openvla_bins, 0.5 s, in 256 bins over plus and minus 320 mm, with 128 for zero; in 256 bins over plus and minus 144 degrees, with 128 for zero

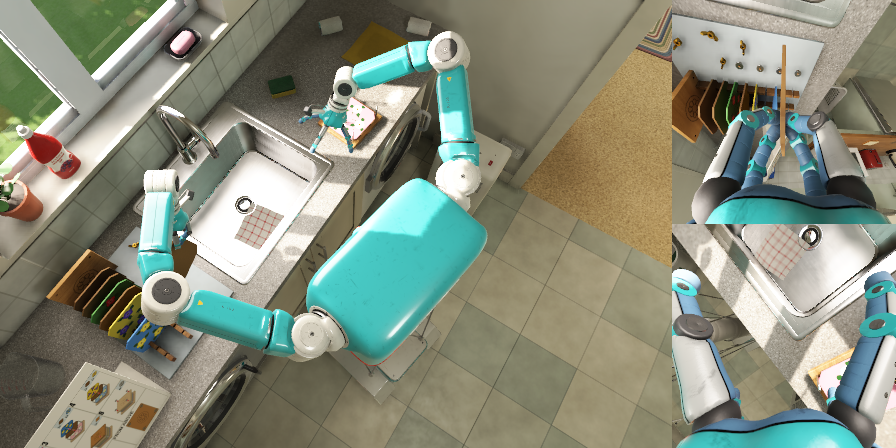R -35 -274 1441, -30 59 75, 43 -62 66, 126, tips 0 -93 109, 92 0 111, 0 91 111, -93 0 110. L -435 50 1238, -9 68 72, 92 -22 33, 5, tips 0 8 122, 10 0 122, 0 -10 122, -8 0 123. Base. Camera 1438, -3 -35 -93

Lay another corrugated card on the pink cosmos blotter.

108 163 98 120 116 127 255 128 128 128 128 128 128 128 128 128 128 128 128 171 100 141 138 132 95 0 128 128 128 128 128 128 128 128 128 128 128 128 128 128 128
